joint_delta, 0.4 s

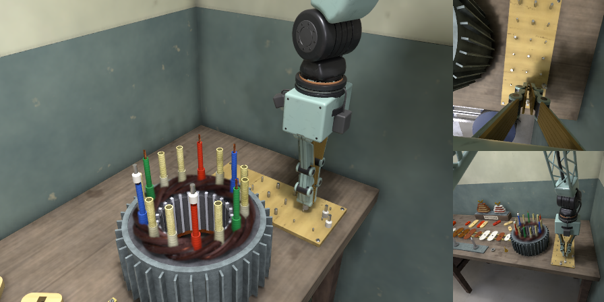R joints 22 48 105 0 27 -22, 737 -293 53, 0 0 -100, 0 -100 0, 5. Torso joints 166. Camera 467 335 565, 52 -67 -52, -79 -61 -1

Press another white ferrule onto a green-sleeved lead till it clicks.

R494453493500554506495
